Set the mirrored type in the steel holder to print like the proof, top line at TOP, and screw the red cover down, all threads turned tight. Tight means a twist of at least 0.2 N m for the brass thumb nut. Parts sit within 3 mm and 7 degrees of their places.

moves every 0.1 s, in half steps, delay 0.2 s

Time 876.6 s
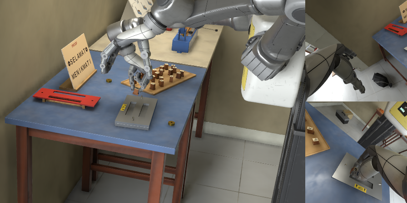C524 R498688703487599502598513485004t516536634i517564635m507548568r489546560e532626767 L492623578500600500598500480104t509510633i525388635m506387635r489387631e590552525

Rt501518494
Rt501518494
R502498500t501518494
Rt501518494
R502504500t501518494
R502514502498502500500t501518494
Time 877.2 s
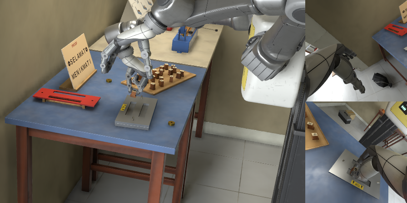C524 R497688701486599502598514487004t516536634i517564635m507548568r489546560e531626766 L492623578500600500598500480104t509510633i525388635m506387635r489387631e590552525

R503520505t501518494
R503520505t501518494
R504516503t501518494
R506514501t501518494
R508510502t501518494
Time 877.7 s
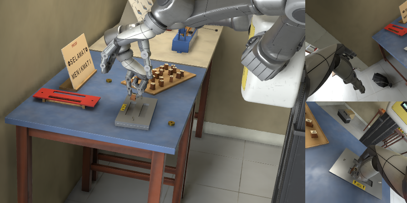C524 R497692702487599501598513486004t516536634i517564635m507548568r489546560e532629766 L492623578500600500598500480104t509510633i525388635m506387635r489387631e590552525

R508508502t501518494
R504506503501500496500t501518494
R499506504498500489500t501518494
R495504505497500483500t501518494
R495504505498500481500t501518494
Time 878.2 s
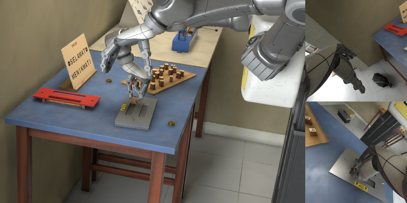C524 R498695702489599502598511486004t516536634i517564635m507548568r489546560e532631765 L492623578500600500598500480104t509510633i525388635m506387635r489387631e590552525

R495502503499500485500t501518494
R500502502t501517494
Rt501517494
Rt501518494
Rt501518494
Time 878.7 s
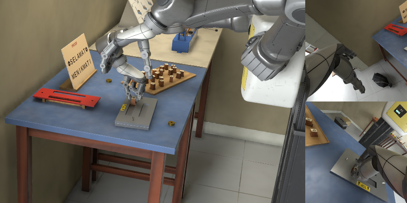C524 R497696702500600500599500486004t516536634i517564635m507548568r489546560e530632762 L492623578500600500598500480104t509510633i525388635m506387635r489387631e590552525

R502498500t501518494i503482493
Rt500513496i502486495
Rt500505499i501495499e496490497
Rt500499500i500501500
Re498490500
Ri500501500
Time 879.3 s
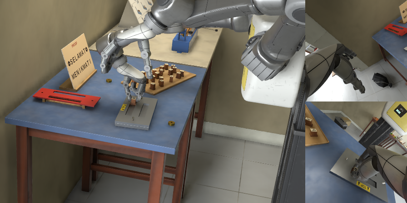C524 R497696702500600500599500486005t516535634i517565636m507548568r489546560e530631762 L492623578500600500598500480104t509510633i525388635m506387635r489387631e590552525

Rt500499500
Rt500497500i500503500
Rt499496499i499504499
Rm500500502r500499502
Rt500499500m500499505r500499505
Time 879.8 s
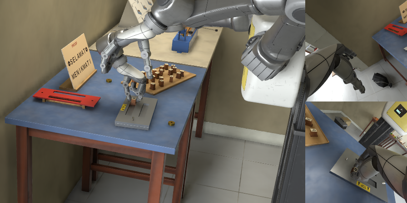C524 R497696702500600500599500486010t515532634i517568635m507548568r489546560e530630762 L492623578500600500598500480104t509510633i525388635m506387635r489387631e590552525

R502496502i500501501m500499504r500497507
R502486502m500499508r500498507e496484499
R502474500r500499506e496474501
R504462501e495468503
R505460505m500500502
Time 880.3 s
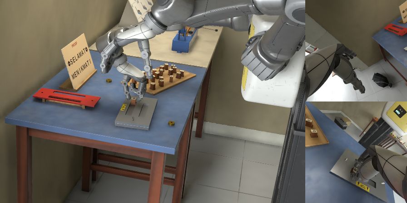C524 R497694702500600500599500486012t515531634i516571636m507546577r489543569e529627762 L492623578500600500598500480104t509510633i525388635m506387635r489387631e590552525

R512470523m499500502r500500501
R522484545
R532490574498502500500
R541492598m500501501e552486574
R550492616500502500500e567482583
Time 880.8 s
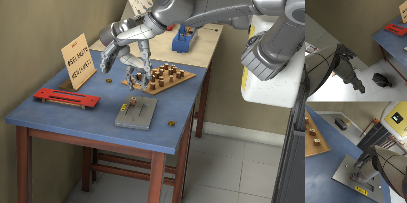C524 R500687711500600500599500485012t515531634i517571636m506546579r489543571e534622771 L492623578500600500598500479104t509510633i525388635m506387635r489387631e590552525

R556492628e575478582
R557494630500502498500e584478580
R557496632e587478573
R557496632e589476565
R557498632502502498500
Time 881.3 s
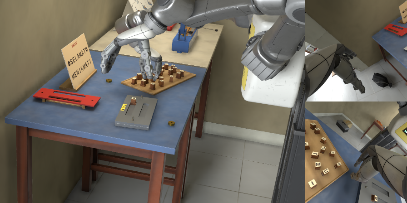C524 R514686743500600499599500484012t515531634i517571636m507547580r489543571e555616793 L492623579500600500598500480104t509510633i525388635m506387635r489387631e590552525

R557502632
R557502632
R557504632
R556506630502502500500e574478527
R551508620e562480519
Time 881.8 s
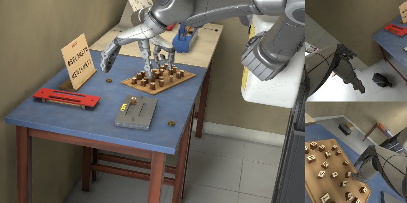C524 R528686778500600500599500483012t515531634i517571636m507547580r489543571e580611806 L492623579500600500598500479104t509510633i525388635m506387635r489387631e590552525

R547506609e550484514
R538506585e535492507 Le496508497
R527504560
R516506534
R507500518
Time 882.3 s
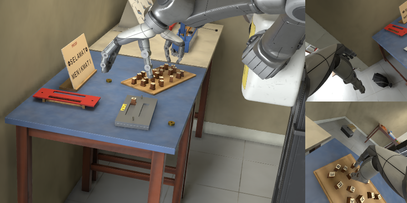C524 R539688804500600499598500482012t515531634i517571636m507547580r489543571e593606810 L492623579500600500598500479104t509510633i525388635m506387635r489387631e589552525

hold
R502498500500502500500
hold
R500498498500500500500
R500500498
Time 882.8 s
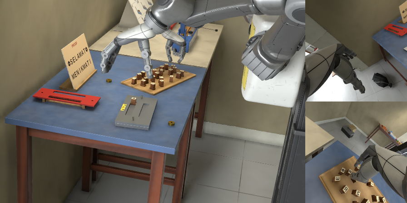C524 R540689806500600500598500481012t515531634i517571636m507547580r489543571e593606810 L492623579500600500598500479104t509510633i525388635m506387635r489387631e589552525

R504514501
R508530502500502500500
R508540502
R506540501
R504526501
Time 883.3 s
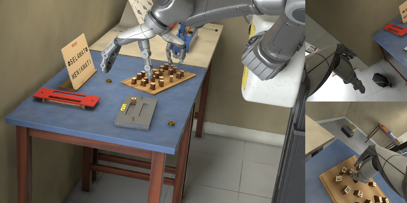C524 R541694806500600500598500481012t515531634i517571636m507547580r489543571e593609810 L492623579500600500598500479104t509510633i525388635m506387635r489387631e589552525

R502512498
hold
hold
hold
R500498500t500502500i500495499
Rt500504501i500493500
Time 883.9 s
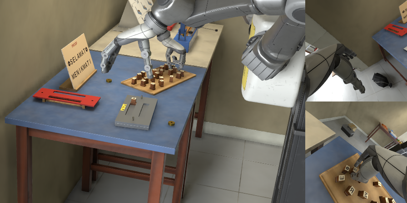C524 R541698806500600500598500480012t515531634i517571636m507547580r489543571e592611810 L492623579500600500598500480104t509510633i525388635m506387635r489387631e589552525

R500498500
Rt501504500i501496500
Ri501496499
Rt501510497i502490497m500500498r500500498
R502490498t501515495i502484494m500500496r500500497
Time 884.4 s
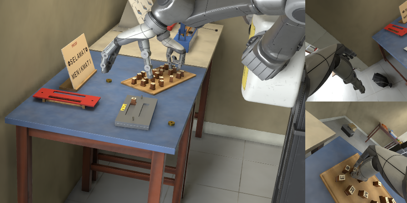C524 R541698807500600500598500481006t516534635i517565636m507547580r489543571e592611810 L492623579500600500598500479104t509510633i525388635m506387635r489387631e589552525

R502476498t501514496i502486495r500500497
R502460500t501514496i502486495m500500497r500500497
R502450500t501515495i502486495m500500497r500500497
R498456487t501515495m500500497r500500497
R491472465t501514496m500500497r500501497
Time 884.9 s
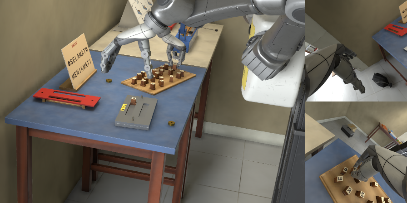C524 R541691807500600500598500480004t516535634i517563635m507548576r489544567e594608810 L492623579500600500598500480104t509510633i525388635m506387635r489387631e589552525

R484486438500498502500t501514496m500500497r500501497
R475488411501498504500t501514496m500500497r500501497e469502494
R469488390501498504500t501514496m500500497r500501497e457506491
R464488374499498504500t501514496m500500497e445510487 Le496502499
R462490366499498506500t501514496m500500497r500501499e434518483
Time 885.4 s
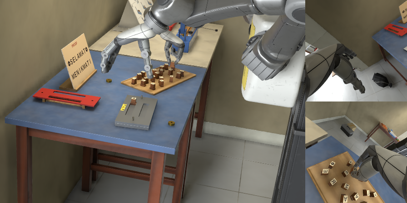C524 R535686789498600501598502482004t516535634i517563635m507548571r489545562e589607809 L492623579500600500598500480104t509510633i525388635m506387635r489387631e589552525

R462492364499498504500t501514496m500501498r500501499e425524477
R462492364499498506500t501513496i502487496e420522470
R462498364499498506500t501513496e414524462
R462498364499498506500t501513496
R462500364499498504500t501513496
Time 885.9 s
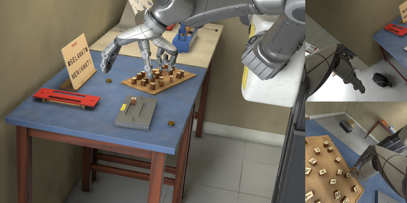C524 R525685754493600502598507484005t516535634i517563636m507549568r489546560e570612802 L492623579500600500598500479104t509510633i525388635m506387635r489387631e589552525

R460504363499498506500t501512497i502488496
R461506361499498506500t501511497
R463508368499498506500t501511497i502489496e410524421
R465508379499498506500t501511497
R472508398t501510497
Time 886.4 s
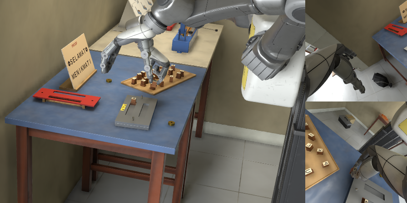C524 R515686718489599503598511486005t516535634i517563636m507549568r489546560e545619784 L492623579500600500598500480104t509510633i525388635m506387635r489387631e590552525

R480508425497500504500t501511497
R487506453497500504500t501513496i502488496
R495502476t501514496i502487496
R498500489t501514496
Rt501513496
